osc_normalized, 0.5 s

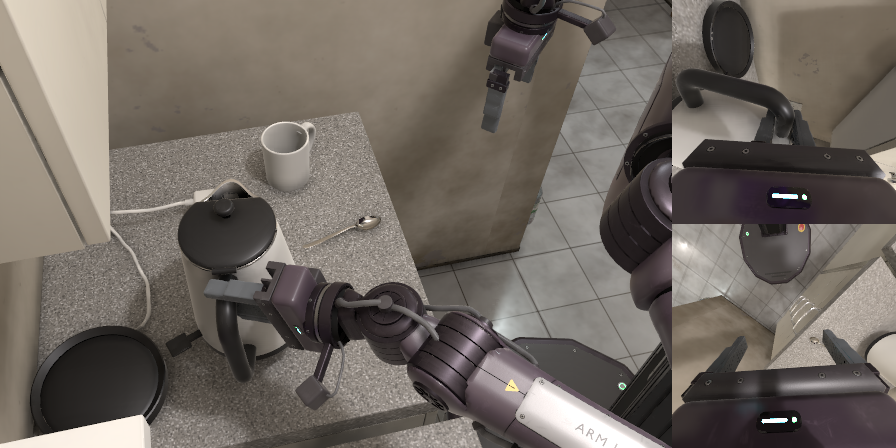R 306 38 267, 0 0 -100, 0 100 0, 110. L 457 481 223, 94 21 -27, 24 15 96, 24. Camera 129 758 865, 34 -53 -78, -85 -53 0

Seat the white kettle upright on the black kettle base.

[0.002, -0.001, 0.000, 0.000, 0.000, 0.000, -1.00, 0.164, 0.329, 0.007, 0.032, 0.017, 0.565, 1.00]
